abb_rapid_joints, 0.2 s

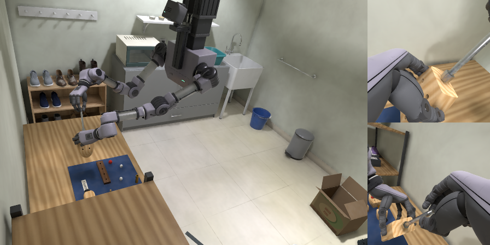R joints 37 1 90 40 -78 -10, 670 -135 379, 14 48 -86, 86 38 35, 15, tips 15 32 124, 22 62 125, 5 62 125, -11 40 66, -27 38 59. L joints 55 -14 33 38 -57 -5, 694 -52 246, -21 -65 -73, -96 29 2, 73, tips 14 -5 124, 25 -92 128, 5 -93 126, -15 -91 121, -31 -61 109. Torso joints 626. Base. Camera 1201 1080 1200, -64 -54 -54, -72 67 18
T_ROB_R: MoveAbsJ [37.4,1.3,90.0,40.0,-77.9,-10.2], vmax, fine, tool0;
T_ROB_R: g_MoveTo 15.3;
T_ROB_R: Set_thumb [15.2,31.7,124.1];
T_ROB_R: Set_index [21.8,61.8,125.1];
T_ROB_R: Set_middle [5.0,62.1,125.5];
T_ROB_R: Set_ring [-11.3,39.8,65.6];
T_ROB_R: Set_little [-27.1,37.7,59.3];
T_ROB_L: MoveAbsJ [54.8,-13.9,33.2,38.2,-56.7,-4.9], vmax, fine, tool0;
T_ROB_L: g_MoveTo 72.8;
T_ROB_L: Set_thumb [14.2,-5.1,124.4];
T_ROB_L: Set_index [24.6,-92.4,128.0];
T_ROB_L: Set_middle [5.0,-93.3,125.5];
T_ROB_L: Set_ring [-14.8,-91.3,121.4];
T_ROB_L: Set_little [-31.0,-61.0,109.1];
Set_torso [626.0];
Set_base [0.0,0.0,0.0];

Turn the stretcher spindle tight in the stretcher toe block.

T_ROB_R: MoveAbsJ [42.7,6.9,79.8,61.0,-81.5,-37.4], vmax, fine, tool0;
T_ROB_R: g_MoveTo 15.6;
T_ROB_R: Set_thumb [14.7,30.9,124.0];
T_ROB_R: Set_index [22.2,61.1,125.3];
T_ROB_R: Set_middle [5.0,62.0,125.4];
T_ROB_R: Set_ring [-11.4,39.9,65.3];
T_ROB_R: Set_little [-27.2,37.7,59.0];
T_ROB_L: MoveAbsJ [55.1,-13.9,32.9,38.3,-56.7,-5.0], vmax, fine, tool0;
T_ROB_L: g_MoveTo 57.8;
T_ROB_L: Set_thumb [17.2,-41.1,118.8];
T_ROB_L: Set_index [23.7,-79.9,129.6];
T_ROB_L: Set_middle [5.0,-80.8,125.1];
T_ROB_L: Set_ring [-14.8,-88.3,121.7];
T_ROB_L: Set_little [-31.6,-61.9,109.6];
Set_base [0.0,0.1,0.0];
